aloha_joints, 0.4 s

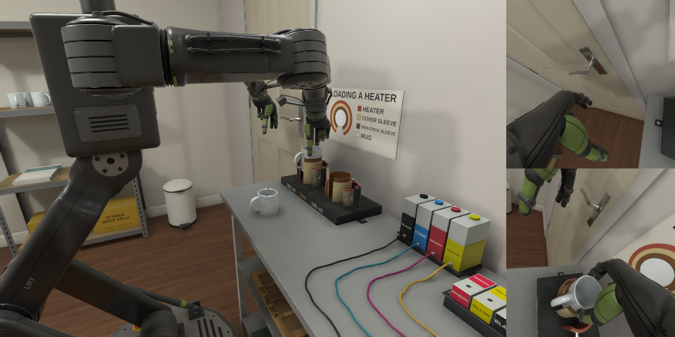R joints 89 6 -106 64 91 -37 12, 582 90 141, -2 3 -100, 65 76 0, 60, tips 15 9 124, 24 84 126, 6 83 125, -10 43 56, -22 42 51. L joints 106 46 -117 110 60 -87 114, 505 276 192, -1 2 -100, -67 -74 0, 90, tips 15 6 124, 24 -99 125, 6 -100 125, -10 -40 66, -21 -39 59. Torso joints 386. Base. Camera 100 -707 394, 30 90 -32, 94 -33 -5
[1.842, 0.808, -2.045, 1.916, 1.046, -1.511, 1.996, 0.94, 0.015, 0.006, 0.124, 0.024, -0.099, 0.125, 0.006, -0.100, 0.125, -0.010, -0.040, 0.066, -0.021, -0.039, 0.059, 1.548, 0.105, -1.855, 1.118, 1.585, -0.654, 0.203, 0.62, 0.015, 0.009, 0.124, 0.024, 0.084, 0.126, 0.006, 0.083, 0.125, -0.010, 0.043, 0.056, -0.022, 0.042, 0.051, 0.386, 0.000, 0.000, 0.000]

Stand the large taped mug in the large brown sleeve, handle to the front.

[1.850, 0.981, -2.076, 2.081, 0.885, -1.190, 1.514, 0.52, 0.015, -0.017, 0.124, 0.024, -0.076, 0.125, 0.006, -0.078, 0.125, -0.010, -0.040, 0.066, -0.021, -0.039, 0.059, 1.533, 0.100, -1.862, 1.106, 1.581, -0.640, 0.199, 0.47, 0.016, 0.029, 0.122, 0.022, 0.073, 0.125, 0.006, 0.074, 0.123, -0.011, 0.043, 0.055, -0.021, 0.041, 0.051, 0.386, 0.000, 0.000, 0.000]
